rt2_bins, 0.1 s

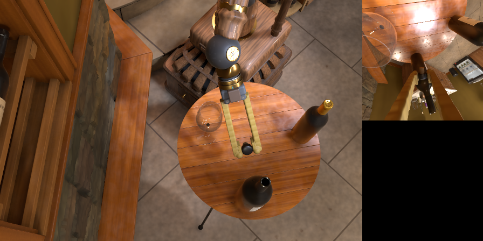R 607 460 1149, 29 63 -72, -79 58 18, 32. Camera 990 540 2320, -25 -23 -94, -67 74 0

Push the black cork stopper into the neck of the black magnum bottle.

0 130 130 143 138 119 128 200
